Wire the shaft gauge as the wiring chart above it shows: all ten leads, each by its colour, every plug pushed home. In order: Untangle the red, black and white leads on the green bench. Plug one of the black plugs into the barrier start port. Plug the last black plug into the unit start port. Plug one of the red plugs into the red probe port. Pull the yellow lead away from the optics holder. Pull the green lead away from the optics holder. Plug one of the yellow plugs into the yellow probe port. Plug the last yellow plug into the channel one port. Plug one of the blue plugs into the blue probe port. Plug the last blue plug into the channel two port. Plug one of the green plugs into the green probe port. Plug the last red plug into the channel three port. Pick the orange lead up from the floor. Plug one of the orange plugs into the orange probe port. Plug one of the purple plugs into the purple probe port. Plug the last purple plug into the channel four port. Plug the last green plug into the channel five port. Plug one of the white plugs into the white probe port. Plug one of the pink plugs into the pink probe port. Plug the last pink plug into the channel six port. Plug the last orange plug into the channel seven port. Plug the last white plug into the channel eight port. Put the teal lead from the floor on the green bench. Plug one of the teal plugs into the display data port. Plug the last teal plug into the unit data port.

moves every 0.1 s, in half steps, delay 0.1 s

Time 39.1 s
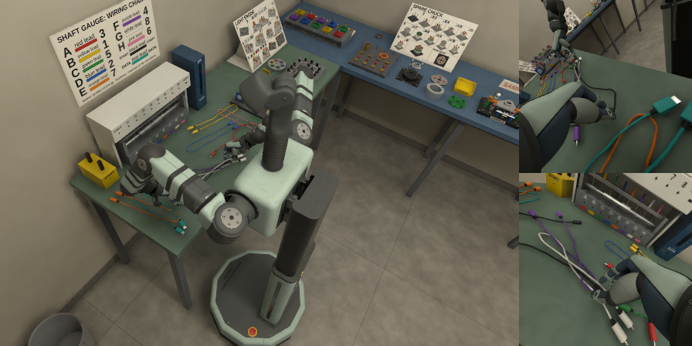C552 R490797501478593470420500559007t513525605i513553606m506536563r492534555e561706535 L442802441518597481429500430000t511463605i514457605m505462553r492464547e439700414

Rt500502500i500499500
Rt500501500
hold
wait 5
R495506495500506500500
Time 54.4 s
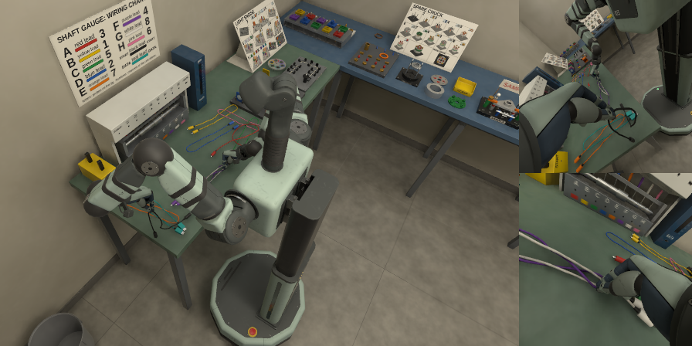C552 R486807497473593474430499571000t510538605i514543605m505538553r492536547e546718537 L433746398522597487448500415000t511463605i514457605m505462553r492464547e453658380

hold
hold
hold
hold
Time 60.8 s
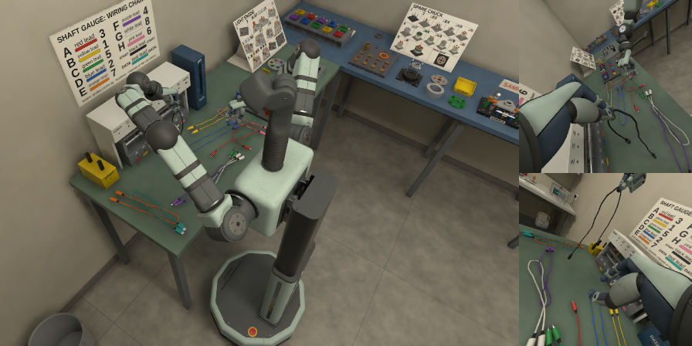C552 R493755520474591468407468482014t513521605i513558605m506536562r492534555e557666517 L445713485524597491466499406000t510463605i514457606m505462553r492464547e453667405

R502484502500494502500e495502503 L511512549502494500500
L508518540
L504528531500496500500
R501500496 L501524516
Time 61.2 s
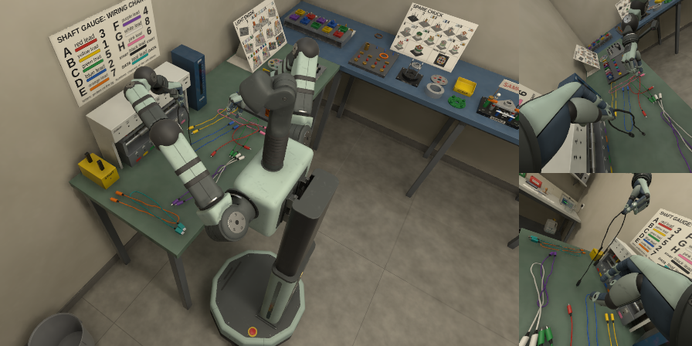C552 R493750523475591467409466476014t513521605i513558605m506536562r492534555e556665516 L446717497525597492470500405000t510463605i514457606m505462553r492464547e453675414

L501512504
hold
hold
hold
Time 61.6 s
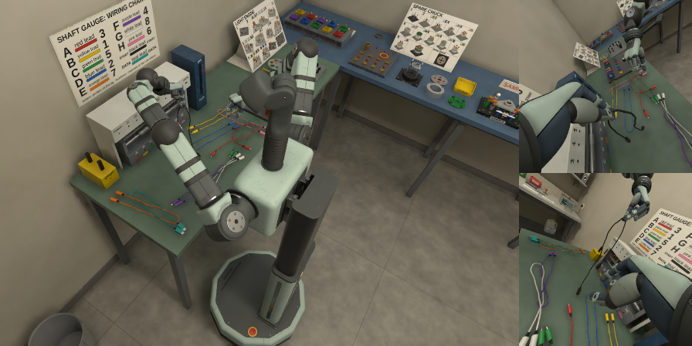C552 R493750523475591466409466476014t513521605i513558605m506536562r492534555e556665516 L446719499525597492471500404000t510463605i514457606m505462553r492464547e453676415

hold
hold
R500498498 L499500494
hold
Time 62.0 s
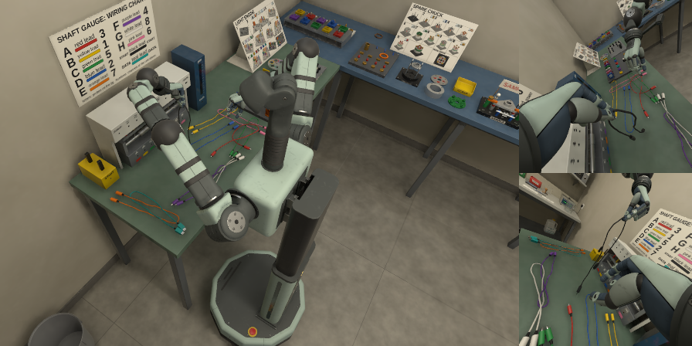C552 R493750523475591466409466476014t513521605i513558605m506536562r492534555e556665516 L446719499525597492471500404000t510463605i514457606m505462553r492464547e453676415

hold
hold
hold
L499522496
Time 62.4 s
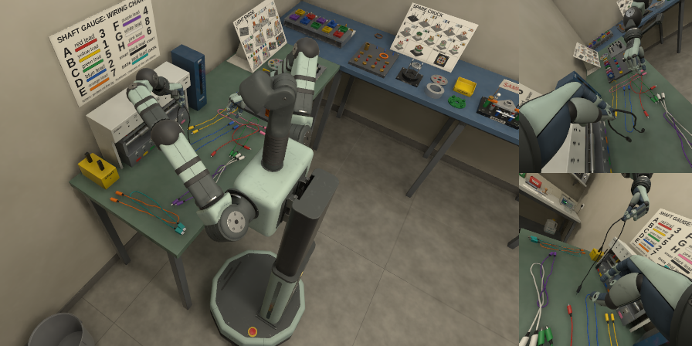C552 R493750523475591466409466476014t513521605i513558605m506536562r492534555e556665516 L446719498525597492471500404000t510463605i514457606m505462553r492464547e453676415

L495548493
L490568488500498500500
L487574481
L486576477
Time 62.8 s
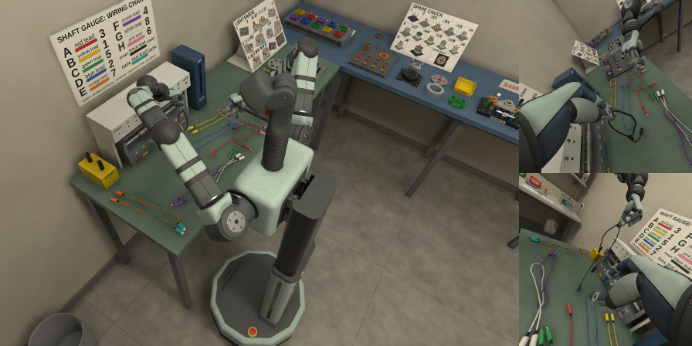C552 R493750523475591466409466476014t513521605i513558605m506536562r492534555e556665516 L444730497525596492472500404000t510463605i514457606m505462553r492464547e453677415

L487576475
L483572474500502502500
L479570469
L474564464500504500500
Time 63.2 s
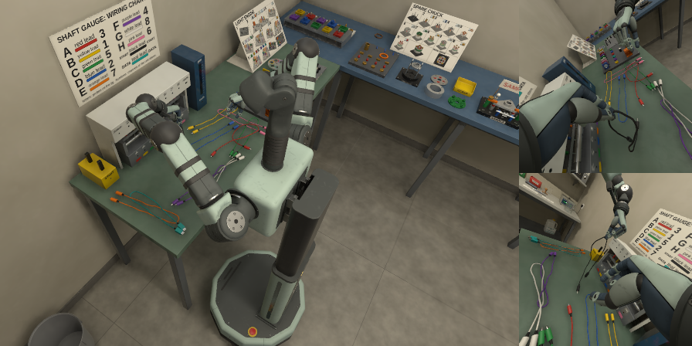C552 R493750523475591466409466476014t513521605i513558605m506536562r492534555e556665516 L441745493525597492471500404000t510463605i514457606m505462553r492464547e451680416

L470562457502504500500
L464558452502504500500
L461554450500506500500
L461554448500506500500
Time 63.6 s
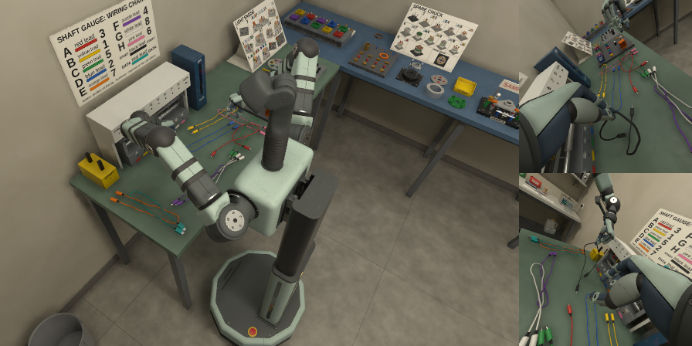C552 R493750523475591466409466476014t513521605i513558605m506536562r492534555e556665516 L434758485525597492469500405000t510463605i514457606m505462553r492464547e446685414

L459554449500506502500
L461554450500506502500
L463554452500506500500
L466556455500506500500
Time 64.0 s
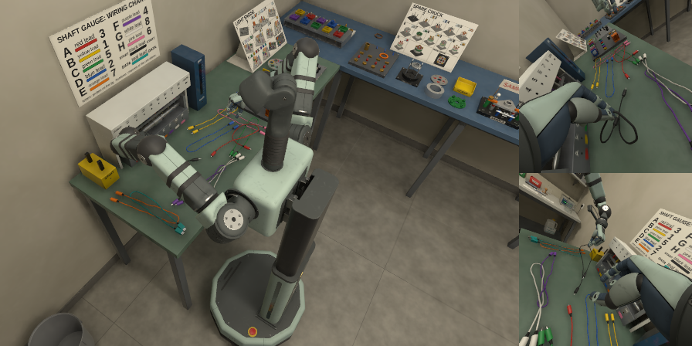C552 R493750523475591466409466476014t513521605i513558605m506536562r492534555e556665516 L427768476524597491465500406000t510463605i514457606m505462553r492464547e441690412

L466556457500506500500
L467556459500506500500
L469558461
L471558462500504500500
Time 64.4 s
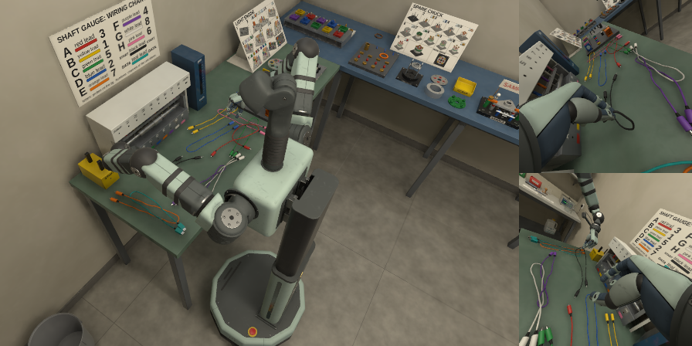C552 R493750523475591467409466476014t513521605i513558605m506536562r492534555e556665516 L419782466524597490460500408000t510463605i514457606m505462553r492464547e434704407

L471556462500506500500
L472556464
L474554466500504500500
L479550473
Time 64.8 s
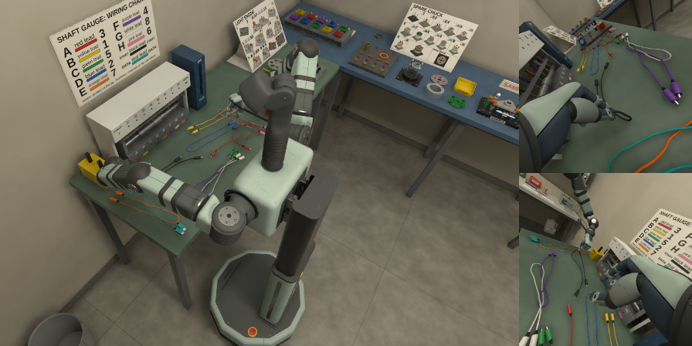C552 R493750523475591467409466476014t513521605i513558605m506536562r492534555e556665516 L413792460524596489458500409000t510463605i514457606m505462553r492464547e431714404

L482548476500502502500
L489542482500502500500
L494534487
L498524491
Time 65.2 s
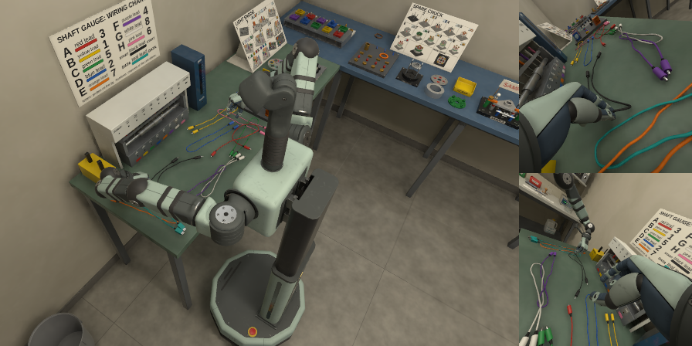C552 R493750523475591467409466476014t513521605i513558605m506536562r492534555e556665516 L409804455524596488455500410000t510463605i514457606m505462553r492464547e430730400

L499516494
L501508496
hold
hold
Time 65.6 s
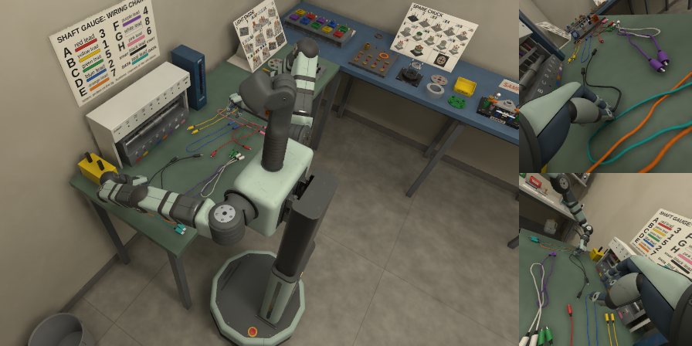C552 R493750523475591467409466476014t513521605i513558605m506536562r492534555e556665516 L408806455524596488455500410000t510463605i514457606m505462553r492464547e431733399

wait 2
L503502496
R499498496
R496498497
hold
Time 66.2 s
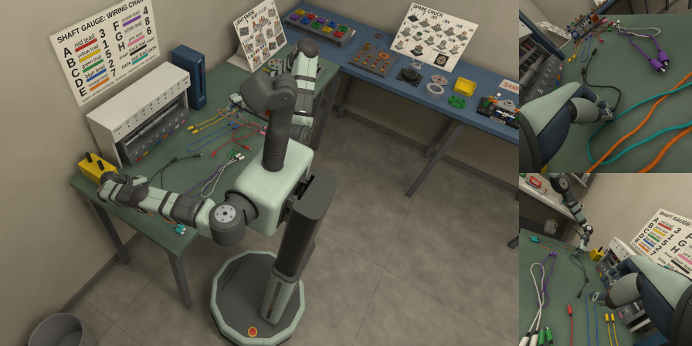C552 R493750522475591466409466476014t513521605i513558605m506536562r492534555e556665516 L408806455524596488456500410000t510463605i514457606m505462553r492464547e431733399

hold
hold
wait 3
Lt505477491i504521490
Lt504491496i502509496m500500502r500501503
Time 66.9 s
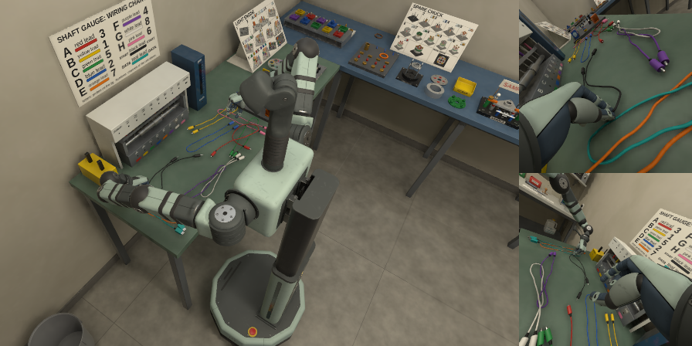C552 R493750523475591467409466476014t513521605i513558605m506536562r492534555e556665516 L408806455524596488456500410000t510463605i514457606m505462553r492464547e431733399

Lt503508499i499492500m500501506r500501504
Lt503513499i498486500m500501508r500502506
Lt502517499i497483500r500502506
Lt502517500m500500502r500501504
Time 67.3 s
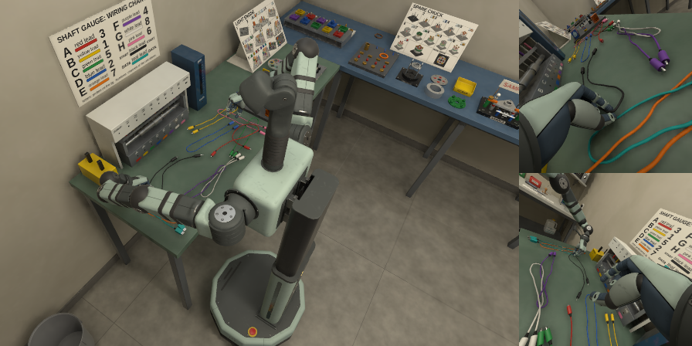C552 R493750523475591466409466476014t513521605i513558605m506536562r492534555e556665516 L408807455524596488456500410001t512469604i513448605m505464560r492466552e431733399

Lt501514500i500496500m500500502r500500502
Lt500511500i500501500r500500501
hold
Li500501500
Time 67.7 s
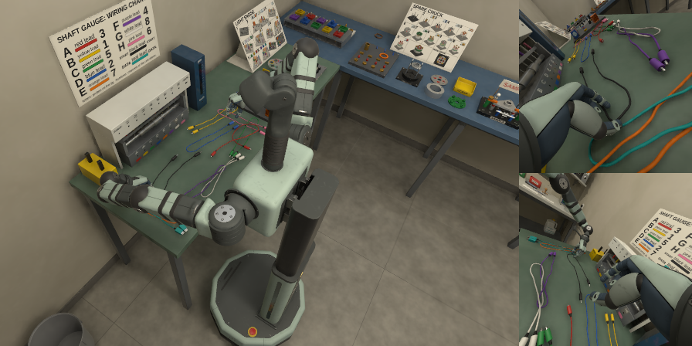C552 R493750523475591466409466476014t513521605i513558605m506536562r492534555e556665516 L408807455524596488456500410018t514484603i513442605m505464562r492466555e431733399

Lt499502501
Lt499500501
Lt499499501
Lt499498501
Lt499497501
Lt498496501
hold
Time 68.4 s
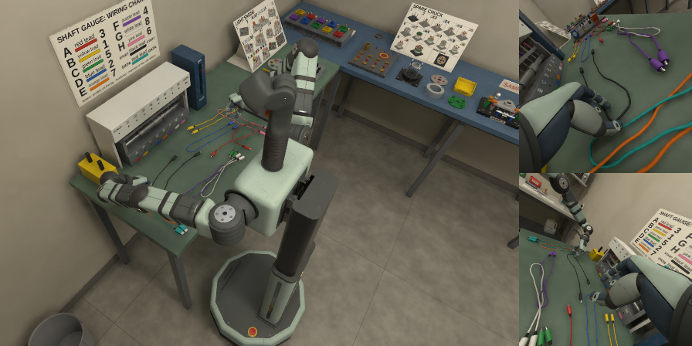C552 R493750523475591467409466476014t513521605i513558605m506536562r492534555e556665516 L408807455523596488456500410017t514483605i513442605m505464562r492466555e431733399

L505492497502500500500t498496500
L504482499t498495499
L502470500500496500500
L504462501500492498500t501499499
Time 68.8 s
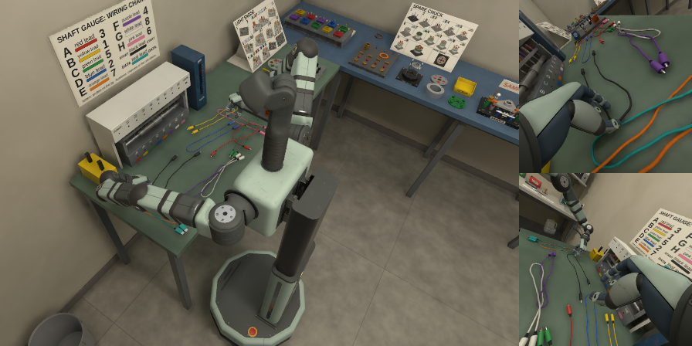C552 R493750523475591466409466476014t513521605i513558605m506536562r492534555e556665516 L408804455523596488456500410012t512478605i513442605m505464562r492466555e430729399

L504464503500484498500t501501500
L505472505499476496500
L505480507497468493500
L504486509497462493500
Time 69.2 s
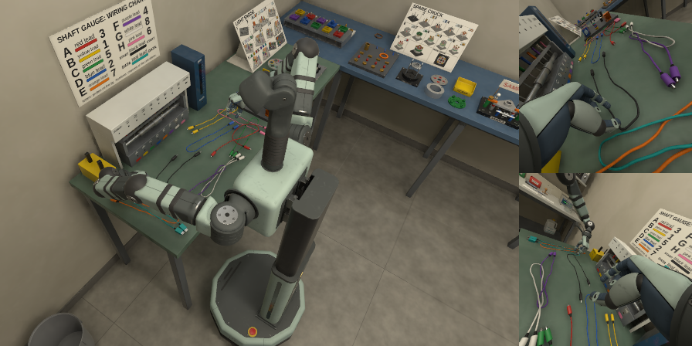C552 R493750523475591466409466476014t513521605i513558605m506536562r492534555e556665516 L408798456527596491468500405013t512479604i513442605m505464562r492466555e429721400

L504488511499462494500
L504488511499462494500
L504488509499462494500
L504486509499462494500
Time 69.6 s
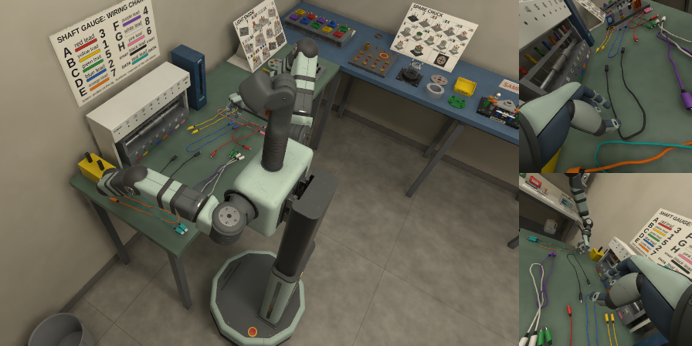C552 R493750523475591466409466476014t513521605i513558605m506536562r492534555e556665516 L409795460534594499499500400013t512479605i513442605m505464562r492466555e430708401

L504486509501462494500
L504486509501462494500
L504488509502462492500
L504488509503464493500
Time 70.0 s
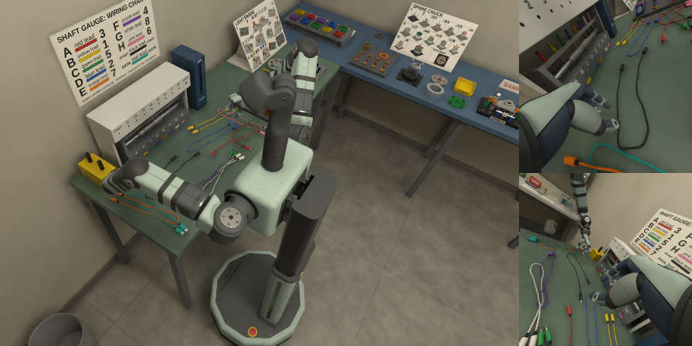C552 R493750523475591466409466476014t513521605i513558605m506536562r492534555e556665516 L410793463538592510526500404013t512479605i513442605m505464562r492466555e431701401

L503490507503470494500
L501492504501476496500
L502494502
L502498498500496500500
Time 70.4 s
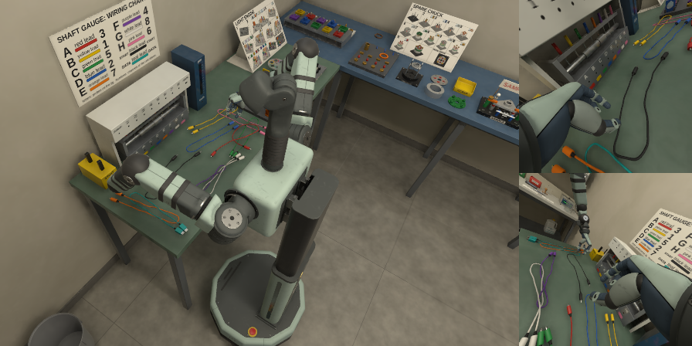C552 R493750523475591466409466476014t513521605i513558605m506536562r492534555e556665516 L410791464538591517542500409013t512479605i513442605m505464562r492466555e432698401

hold
hold
hold
B501493499
B503480498
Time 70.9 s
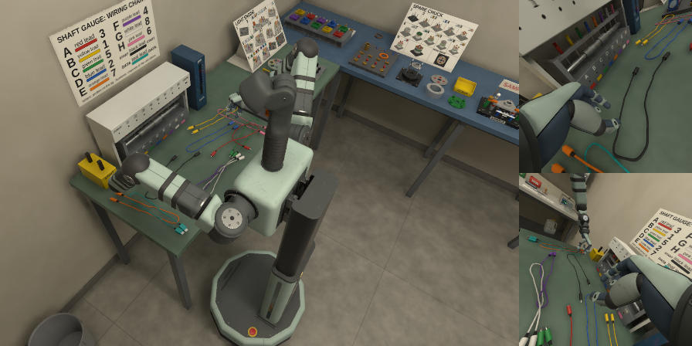C552 R493750523475591466409466476014t513521605i513558605m506536562r492534555e556665516 L410792464538591518543500410013t512479605i513442605m505464562r492466555e432697401

R504500501 B504465497
B505456497
B506453496
B505458496
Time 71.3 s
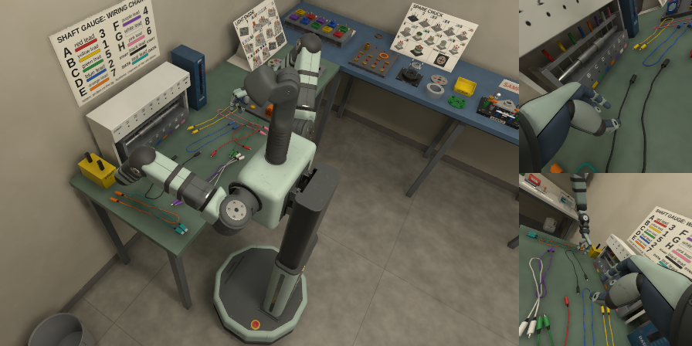C552 R499750536475591467409466477014t513521605i513558605m506536562r492534555e564666532 L416792479538591517542500409013t512479605i513442605m505464562r492466555e439697418

L499498494 B504469497
B502485499
hold
hold
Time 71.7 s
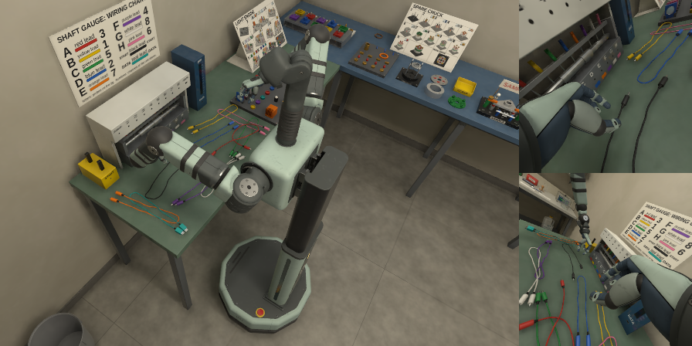C552 R506751548474590466409466478014t513521605i513558605m506536562r492534555e567665539 L422791492538591516541499409013t512479605i513442605m505464562r492466555e442697426

hold
hold
hold
hold
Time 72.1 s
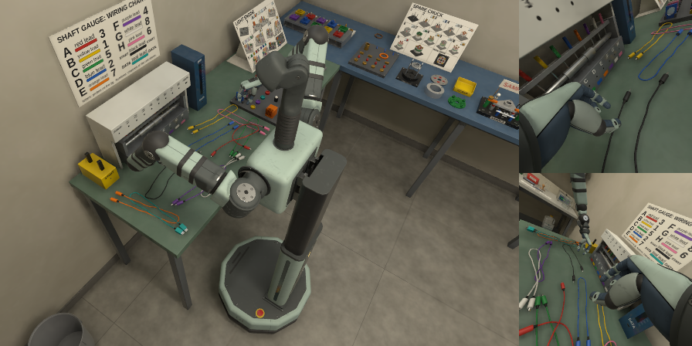C552 R504750546474591467409466478014t513521605i513558605m506536562r492534555e568665539 L421791489538591517541500409013t512479605i513442605m505464562r492466555e442697426

hold
hold
L502502498502492498500
L504506509503482496500
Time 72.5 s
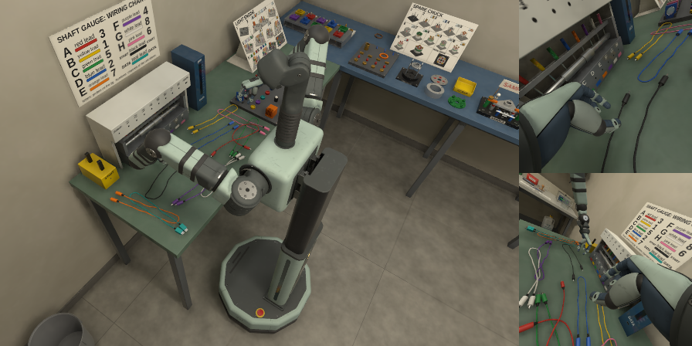C552 R505750546474591467409466478014t513521605i513558605m506536562r492534555e568665539 L421791490538591517542500409013t512479605i513442605m505464562r492466555e443697426

L509512518503474496500
L508516520503466496500
L509516516503462494500
L508512512505460495500
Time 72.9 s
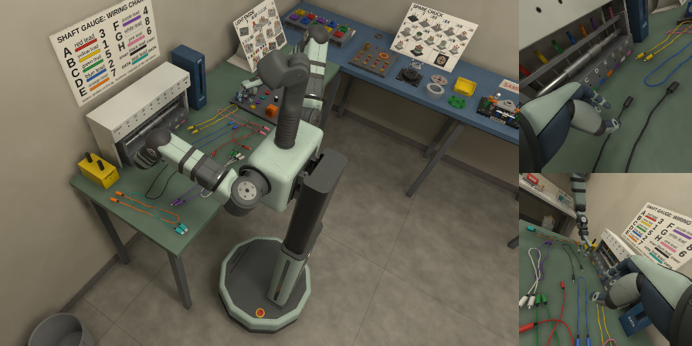C552 R505750547474591467409466478014t513521605i513558605m506536562r492534555e568665539 L422794494536589527560500420013t512479605i513442605m505464562r492466555e444697428

R501498496 L507506507507460495500
L506506503507462495500
L506512503505466497500
L509518508505474497500
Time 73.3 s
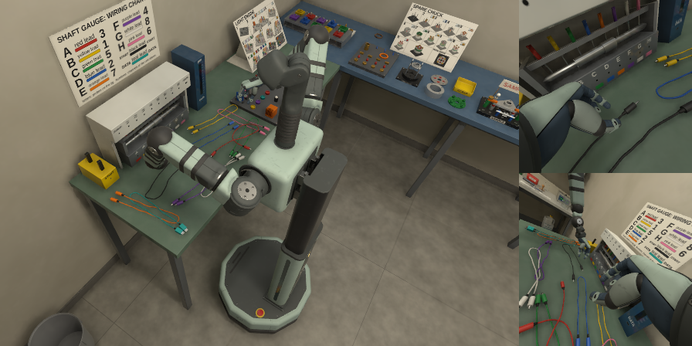C552 R505750547474591467409466478014t513521605i513558605m506536562r492534555e568665539 L423796496532587539577500437013t512479605i513442605m505464562r492466555e444697429

L512524513502484498500
L510526512500492500500
L505516507500496500500
hold
